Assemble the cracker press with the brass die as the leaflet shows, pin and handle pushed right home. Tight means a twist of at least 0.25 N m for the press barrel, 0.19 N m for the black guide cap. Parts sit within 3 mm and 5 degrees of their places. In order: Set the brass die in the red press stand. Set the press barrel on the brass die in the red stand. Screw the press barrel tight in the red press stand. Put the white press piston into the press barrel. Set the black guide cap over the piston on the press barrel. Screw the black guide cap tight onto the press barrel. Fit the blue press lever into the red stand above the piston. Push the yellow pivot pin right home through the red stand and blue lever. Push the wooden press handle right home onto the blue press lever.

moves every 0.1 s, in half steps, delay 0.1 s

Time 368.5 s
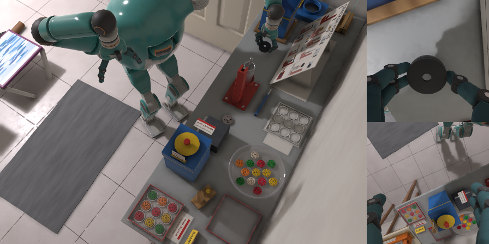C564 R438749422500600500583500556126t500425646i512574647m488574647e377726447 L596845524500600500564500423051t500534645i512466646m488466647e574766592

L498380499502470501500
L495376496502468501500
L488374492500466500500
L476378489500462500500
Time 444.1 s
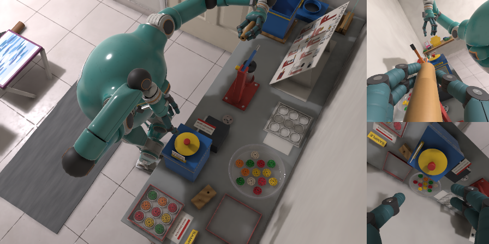C564 R487765378540591486491519598070t500456646i512543646m488543646e417737333 L558777483450499413425550543018t500518645i512482646m488482647e524806562

B506517496
B505514496
B503510497
B502507498
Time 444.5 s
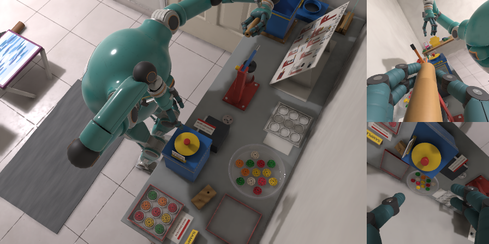C564 R491765384540591486492519598070t500456646i512543646m488543646e420737339 L563777487449499414425550544018t500518645i512482646m488482647e530806568

B501504499
hold
hold
hold
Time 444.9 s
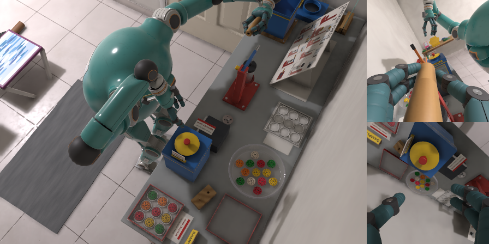C564 R491765385540591486492519598070t500456646i512543646m488543646e421737341 L563777488449499414426550544018t500518645i512482646m488482647e532806569

L507500510501500503500e502508495
L516504523504500506500e505516489
L528512535508500512500e511522481
L539522540512502517500e517524472
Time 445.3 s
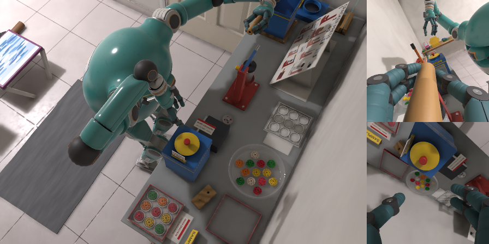C564 R491765385540591486492519598070t500456646i512543646m488543646e421737341 L566777491449499414424547545018t500518645i512482646m488482647e532808568

L542536528515502520500e521520468
L542548510516502523500t500488495i500509497m500512495
L536556492514500522500t500486495i500511497m500513495
L531560481513500521500t500489496i500508498m500511496
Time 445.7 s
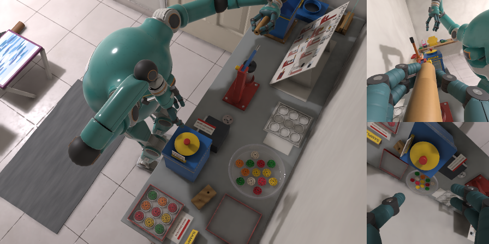C564 R491765385540591486492519598070t500456646i512543646m488543646e421737341 L574784496448500415419531549018t500518645i512482646m488482647e537812561

L522548479510500516500
L512530483507500508500
L504514491503500503500m500510496
L502504496
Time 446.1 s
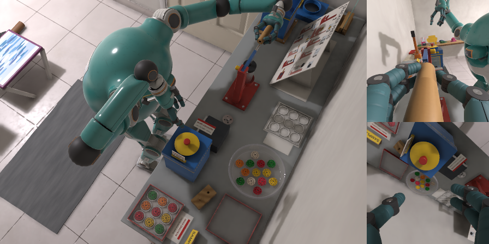C564 R491765384540591486492519598070t500456646i512543646m488543646e421737341 L579794492448500415416518551018t500518645i512482646m488483647e539814557

hold
hold
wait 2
L498500499503500499500t500483493i500513496m500515495
L498502495503498499500t500479490i500516494m500518493
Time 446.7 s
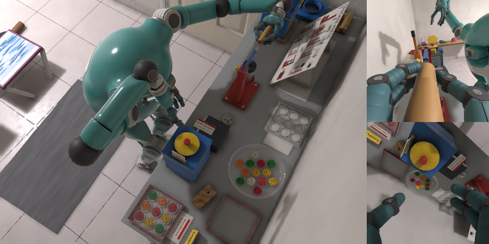C564 R491765385540591486492519598070t500456646i512543646m488543646e421737341 L579795492448500415416517551018t500518645i512482646m488483647e539815557

L499504493503498497500t500478490
L497506492503498497500i500516494m500518493
L495502491
L495502491500498500500
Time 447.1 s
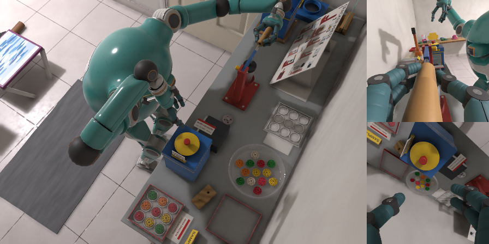C564 R491765385540591486492519598070t500456646i512543646m488543646e421737341 L579796490449503414416517551017t500517645i512482646m488483647e539815557

L495500491
L493500490
L494500489
L494500489
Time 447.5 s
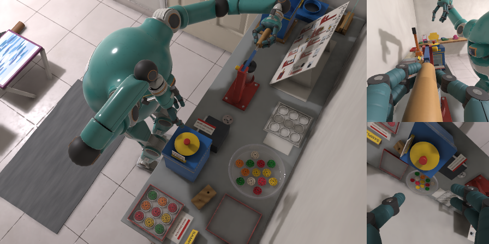C564 R491765385540591486492519598070t500456646i512543646m488543646e421737341 L578796488450503414415517550017t500517645i512482646m488483647e538816558

L492500488t500476488i500519492m500521491
L491500485t500473486i500521491m500523490
L490500482t500471485i500523490m500525489
L489500482
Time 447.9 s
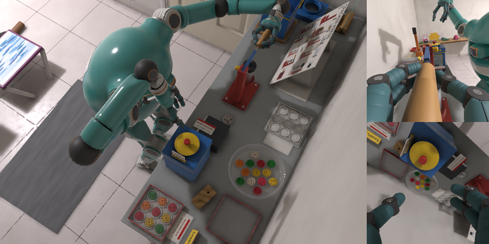C564 R491765385540591486492519598070t500456646i512543646m488543646e421737341 L577796487450503413415517549017t500517645i512482646m488483646e538816558

L489500480
L488500477
L486500476
L487500479
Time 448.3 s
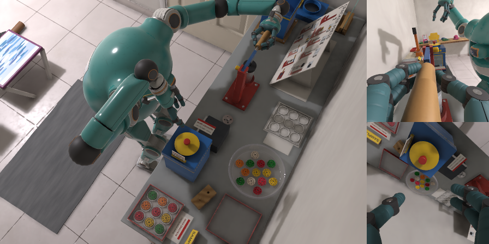C564 R491765385540591486492519598070t500456646i512543646m488543646e421737341 L576796485450503413415517549016t500517645i512482646m488484646e537817558

L487500479
L486500476
L486500476
L487500479503500499500e500514491
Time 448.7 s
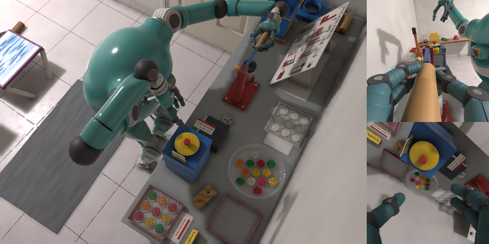C564 R491765385540591486492519598070t500456646i512543646m488543646e421737341 L575796483450503413415518549016t500517645i512482646m488484646e537818558

L487500479e500516489
L488500477
L487500479
L487500479
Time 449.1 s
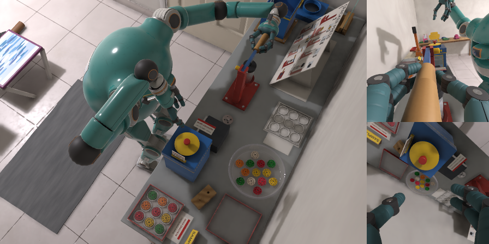C564 R491765385540591485492519598070t500456646i512543646m488543646e421737341 L574796481451504413415517549016t500517645i512483646m488484646e537820557

L487500479
L489500480
L489500482
L487500479
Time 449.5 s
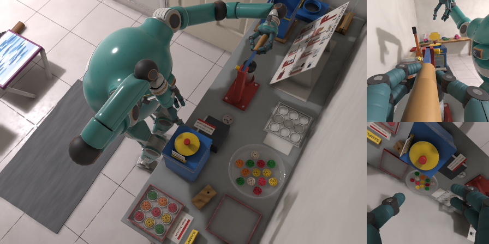C564 R491765385540591485492519598070t500456646i512543646m488543646e421737341 L573796480451503413415517549016t500517645i512483646m488484646e537820556

L486500476t500471484
L485498476
L485498476
L485498476
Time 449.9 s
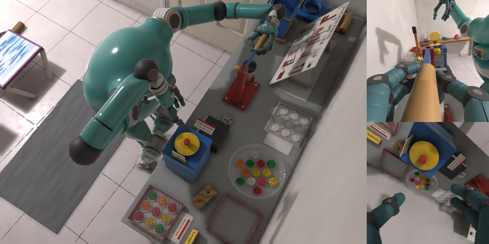C564 R491765385540591485492519598070t500456646i512543646m488543646e421737341 L572796479451504413415517549015t500516644i512482646m488486645e536821556

L485498476
L484498473
L482498472
L481496469
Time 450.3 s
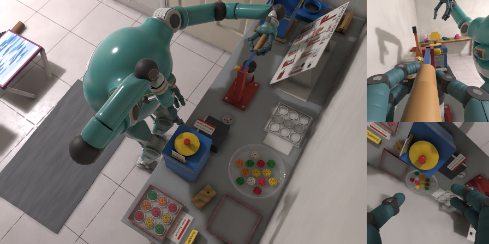C564 R491765385540591485492519598070t500456646i512543646m488543646e421737341 L572797478451504413414517549015t500516644i512481646m488486645e536821556

L480496467
L496498494500502500500
hold
hold
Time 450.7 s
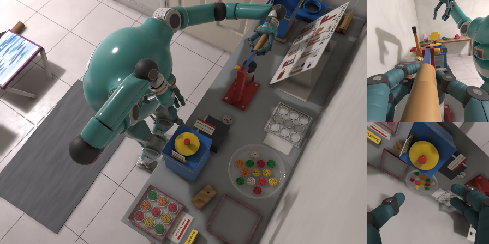C564 R491765385540591485492519598070t500456646i512543646m488543646e421737341 L572797478451504413414517549015t500516644i512481646m488486645e536821556

hold
hold
hold
L496496494500502500500t500481491i500517494m500514494
Lt500495498i500504499m500504499
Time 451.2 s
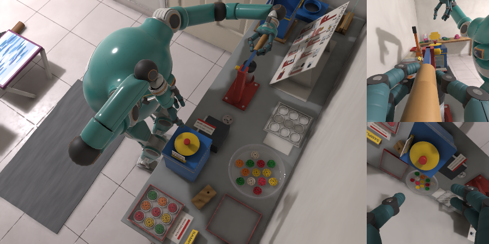C564 R491765385540591486492519598070t500456646i512543646m488543646e421737341 L572797478451504413414517549015t500516644i512481646m488486645e536821556

L497498497t500501500i500499500m500499500
Lt500502500i500498500m500498500
Lt500503500i500497500m500497500
Lt500505500i500495500m500493500
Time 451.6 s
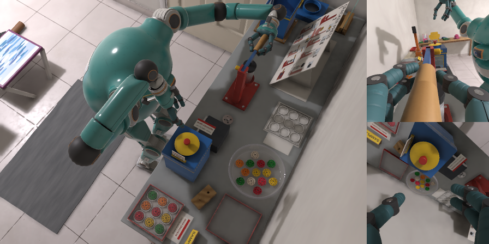C564 R491765385540591486492519598070t500456646i512543646m488543646e421737341 L572796478451504413415517549020t500519645i512479646m488485646e537821556

Lt500513501i500488500m500484501
Li500490500m500483500
Li500495500m500489500
L499498497t500503500m500497500
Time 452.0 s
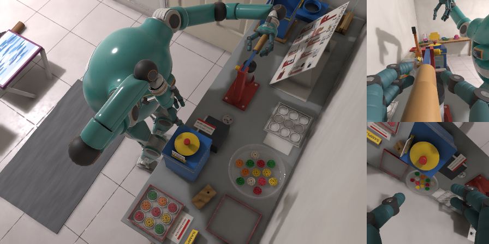C564 R491765385540591486492519598070t500456646i512543646m488543646e421737341 L572796478450503413415517549044t500530645i512469647m488470646e537821556

L504498506t500501500
L510496518
L512484523
L509468524
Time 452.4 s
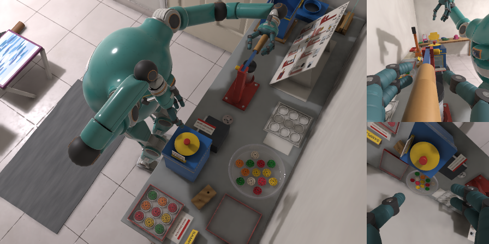C564 R491765384540591486492519598070t500456646i512543646m488543646e421737341 L573796480450503413415517550046t500532645i512469647m488469646e537820556

L504446521
L502430521
L503416517
L507412514
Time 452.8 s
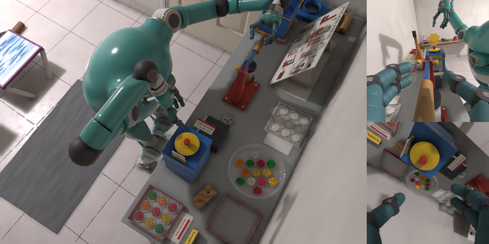C564 R491765385540591486492519598070t500456646i512543646m488543646e421737341 L574785485450504413415517550046t500532645i512469647m488469646e539815557

L506430511e517456497
L504454506e510470498
L501476503e505484498
L500492500
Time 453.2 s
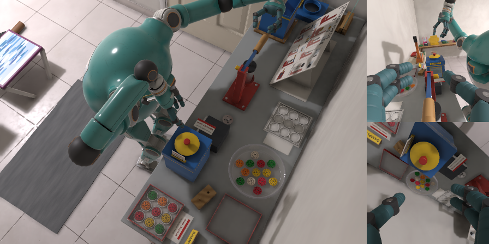C564 R491765385540591486492519598070t500456646i512543646m488543646e421737341 L575769487450503413415517550046t500532645i512469647m488469646e542806556

hold
hold
hold
L500512500
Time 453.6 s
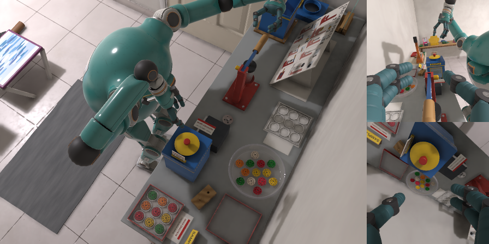C564 R491765385540591486492519598070t500456646i512543646m488543646e421737341 L575769487450503413415517550046t500532645i512469647m488469646e543805556

L501526498
L504548495
L505566494
L503572493
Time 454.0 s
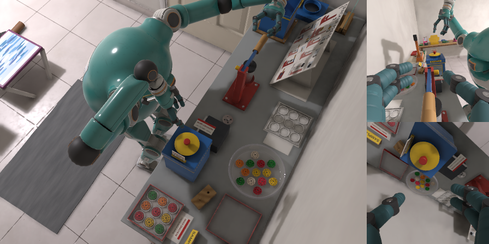C564 R491765385540591486492519598070t500456646i512543646m488543646e421737341 L576777486450503413415517549046t500532645i512469647m488469646e542808556

L502568496
L501560498
L497548501
L495530502
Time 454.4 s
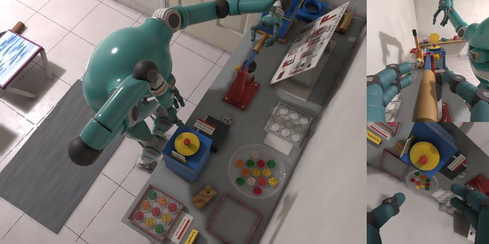C564 R491765385540591486492519598070t500456646i512543646m488543646e421737341 L576791486450503413415517550046t500532645i512469647m488469646e539816556

L494516504
L494506504
L494502504e495496511
L497500503
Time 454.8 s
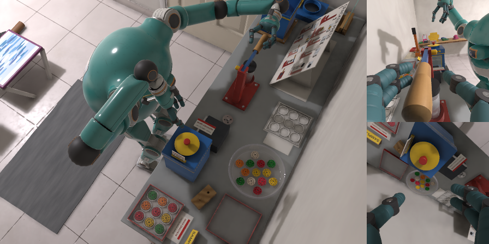C564 R491765385540591486492519598070t500456646i512543646m488543646e421737341 L575794486450503413415517550046t500532645i512469647m488469646e537818557

hold
hold
L505496498
L510490493
L507476494
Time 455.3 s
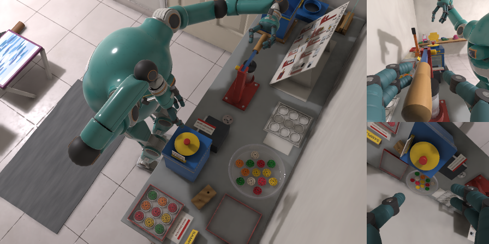C564 R491765385540591486492519598070t500456646i512543646m488543646e421737341 L575794487450504413415517550046t500532645i512469647m488469646e537818558

L503460497
L501440503
L498428505
L498424505
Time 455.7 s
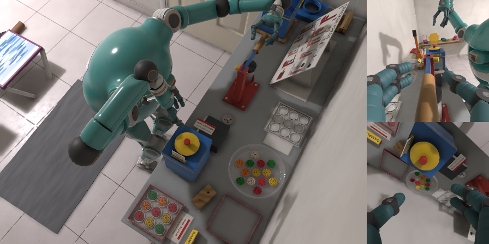C564 R491765385540591486492519598070t500456646i512543646m488543646e421737341 L576787486450504413415517550046t500532645i512469647m488469646e540814556

L498430505
L498448504
L497468503
L499484502
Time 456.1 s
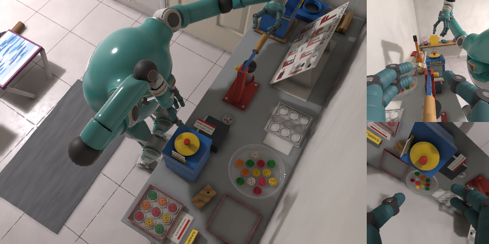C564 R491765384540591486492519598070t500456646i512543646m488543646e421737341 L575771487450504413415517550046t500532645i512469647m488469646e542807556

hold
hold
hold
hold
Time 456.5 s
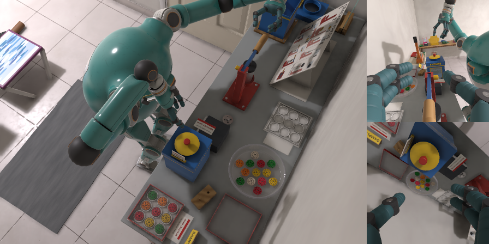C564 R491765385540591486492519598070t500456646i512543646m488543646e421737341 L575769487450503413415517550046t500532645i512469647m488469646e543806555

hold
hold
hold
hold
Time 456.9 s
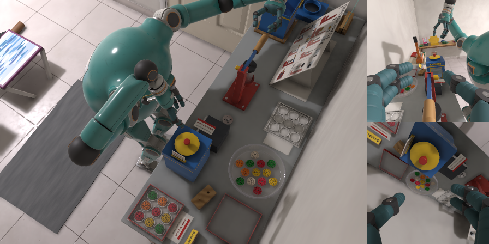C564 R491765385540591486492519598070t500456646i512543646m488543646e421737341 L575769487450503413415517550046t500532645i512469647m488469646e543806555

hold
hold
hold
hold
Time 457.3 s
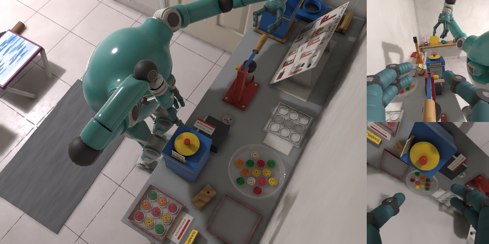C564 R491765385540591486492519598070t500456646i512543646m488543646e421737341 L575769487450503413415517550046t500532645i512469647m488469646e543806555

done
